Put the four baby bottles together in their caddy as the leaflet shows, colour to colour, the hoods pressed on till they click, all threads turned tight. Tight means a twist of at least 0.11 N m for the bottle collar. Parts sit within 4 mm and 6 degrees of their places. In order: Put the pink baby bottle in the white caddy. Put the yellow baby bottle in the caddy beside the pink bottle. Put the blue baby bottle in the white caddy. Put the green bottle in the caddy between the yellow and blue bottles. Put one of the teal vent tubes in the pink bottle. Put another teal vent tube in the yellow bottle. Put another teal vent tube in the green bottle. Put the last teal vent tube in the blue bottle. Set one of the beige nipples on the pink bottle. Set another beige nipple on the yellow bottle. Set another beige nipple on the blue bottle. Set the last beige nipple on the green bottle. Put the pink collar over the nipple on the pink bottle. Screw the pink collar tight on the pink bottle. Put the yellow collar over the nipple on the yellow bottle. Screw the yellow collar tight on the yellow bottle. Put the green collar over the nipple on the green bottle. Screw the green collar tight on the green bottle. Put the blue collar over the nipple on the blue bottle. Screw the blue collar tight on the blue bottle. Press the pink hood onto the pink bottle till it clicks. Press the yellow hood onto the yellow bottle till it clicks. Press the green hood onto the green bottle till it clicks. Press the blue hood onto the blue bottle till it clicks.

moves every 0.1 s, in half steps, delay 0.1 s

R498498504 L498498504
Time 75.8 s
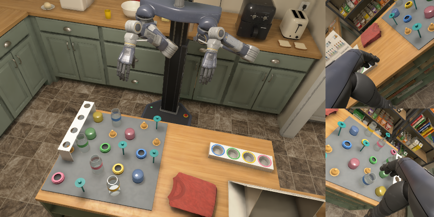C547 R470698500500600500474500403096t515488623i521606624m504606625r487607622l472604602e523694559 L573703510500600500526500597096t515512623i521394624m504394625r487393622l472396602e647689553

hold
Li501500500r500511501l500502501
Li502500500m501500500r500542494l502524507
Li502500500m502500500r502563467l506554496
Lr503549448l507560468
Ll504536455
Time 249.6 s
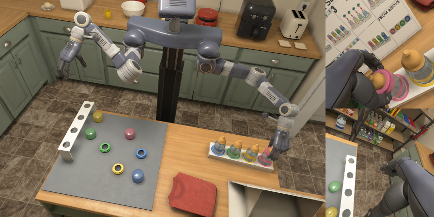C547 R409675469500600500443500418096t515488623i521606624m504606625r487607622l472604602e475669466 L659745413501600500531500595051t516487624i524422625m507420625r490458556l478459551e650702512

L502514501499588502500e480484409
L502514501499572502500t500477496i498511498m500511498e475478414
L500506500500542500500t499491499i499504499m500504499e481486445
L500498500t499500500i500499500m500499500
L499496502t500501500i500498500m500498500
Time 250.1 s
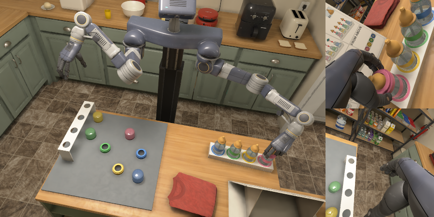C547 R410675468500600500443500418096t515488623i521606624m504606625r487607622l472604602e475669466 L659745413501600500580499560053t516488624i524421625m507420625r490458556l478459551e645698492

L498496504499496502500i500499500m500499500
L498498505499474502500t500501500i500498500m500498500
L498498504500448500500t500505500i500494500m500494500r500501501l500501501
L498498504500424500500i500494500r500501504l501502503e522516582
L498496504498410499500t499502500m500498500l501502505
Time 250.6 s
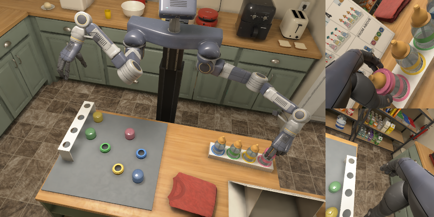C547 R410675468500600500443500418096t515488623i521606624m504606625r487607622l472604602e475669466 L659745413500600501560499580062t516492624i524416625m507415625r490458557l478459552e648701500

L497498503498410499500r500501507
L497498503498414499500r500501505e510480551
L497498501500418500500r500501504l500500502
L497498501499420502500r500500502e504476511
L497498501497420501500l500500502
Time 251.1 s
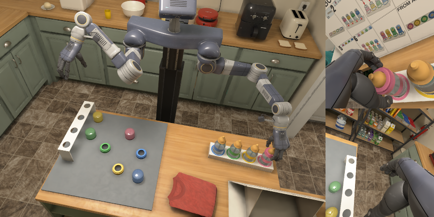C547 R410675468500600500443500418096t515488623i521606624m504606625r487607622l472604602e475669466 L659745413500600501483499598064t515493624i524414625m507414625r490460565l479461557e651698517

L499498502498418499500r500500501
L499498502500414500500l500500502
L499498502500410500500e492482439
L499496502500404500500
L499496502500400500500t500499500e477490406
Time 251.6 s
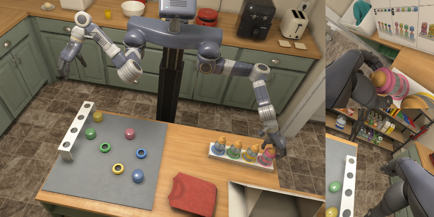C547 R410675468500600500443500418096t515488623i521606624m504606625r487607622l472604602e475669466 L659745413500600500417500555064t515493624i524414625m507414625r490460566l478461560e651693509

L497498501500400500500
L498498504502400501500
L498498504502400501500t500497500i500503500m500502500e452502403
L496500505502412501500t500494500i500506500m500505500
L496500505502426501500t500494500
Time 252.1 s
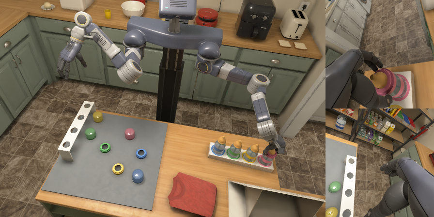C547 R410675468500600500443500418096t515488623i521606624m504606625r487607622l472604602e475669466 L659744413500600499406500466061t515491624i524416625m507415625r490460566l478461560e642693485

L496500505502452501500t500495500i500506500m500505500
Lt500500501i499500500m500505500
Lt500497500i499501500m500501500
L498498504500500500500t501485499i499506500m499504499r500500498l501500498
Lt502475496i499511499m499508498r500500497
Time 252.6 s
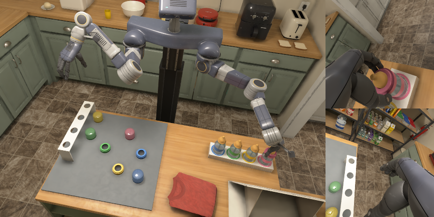C547 R410675468500600500443500418096t515488623i521606624m504606625r487607622l472604602e475669466 L659745413500600500420500441054t515488624i524419625m507420625r490460566l478461560e636693475

Lt502472494i499514498m500512497r500500497l501500497
Lt502474495i499515498r500500497
L498506504t502473494i499517498m500514497r500500497l501500497
L498514504500504500500r500500497
L499516502500526500500r500500497l500500498
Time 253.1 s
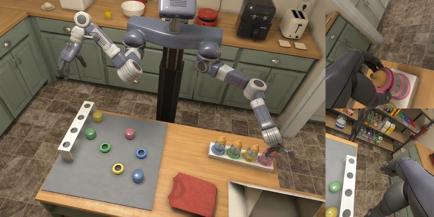C547 R410675468500600500443500418096t515488623i521606624m504606625r487607622l472604602e475669466 L659745413500600500420500441051t515485624i524420625m506420625r490460561l479461555e636694475

L499514502500552500500r500500497l500500498e529498537
L499514502501576503500e542494563
L500516500501592503500t501473494r500499498l500499498e545500580
L499516502501598503500e542502587
L497516503502600501500e537502594
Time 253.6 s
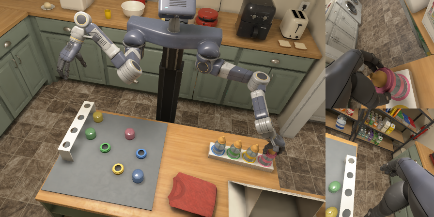C547 R409675469500600500443500418096t515488623i521606624m504606625r487607622l472604602e475669466 L659745413501600499400501499051t514486624i524420625m506420625r491460558l479460552e644692489

L497516501502602501500r499499499l500499499e528510592
L497516501501600503500e520516586
L497516503501594503500e513518574
L497516503501588503500t504472494r500498499l500499500e507510556
L497516503501584503500e504506539
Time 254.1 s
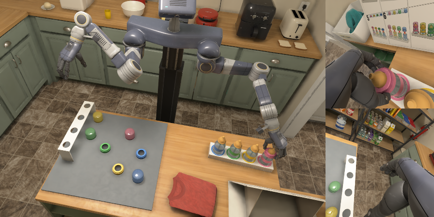C547 R410675469500600500443500418096t515488623i521606624m504606625r487607622l472604602e475669466 L659745413501600500438500578051t513486624i524420625m506420625r490459556l478459551e651693511

L498516504502580501500
L497516503502578501500
L497516503501580503500
L497516503501582503500
L498516504502584501500
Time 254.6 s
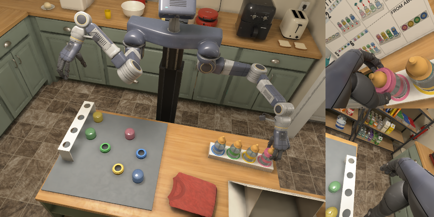C547 R410675469500600500443500418096t515488623i521606624m504606625r487607622l472604602e475669466 L659745413500600500508500600051t514486624i524420625m506420625r490457556l478458551e651698516

L497516503502592501500e485512427
L497516503502592501500e481492412
L497516503502582501500
L496510505502558501500t502484498i499508499m500507499
L496502505500528500500t500498500i500501500m500501500
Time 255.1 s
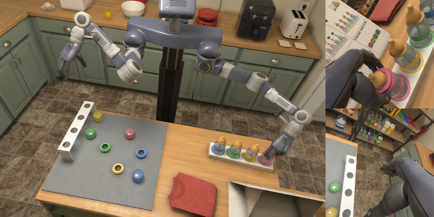C547 R410675468500600500443500418096t515488623i521606624m504606625r487607622l472604602e475669466 L659745413500600500578500563051t514487624i524421625m506421625r490457556l478458551e646698493

L498498504500506500500t500501500i500498500m500498500
L500498504t500501500i500497500m500497500
L499498506500486500500i500499500m500499500
L498498505500462500500t500501500i500498500m500498500
L497498503500436500500t501505500i500496500m500495500r500501502l500501501e522510576
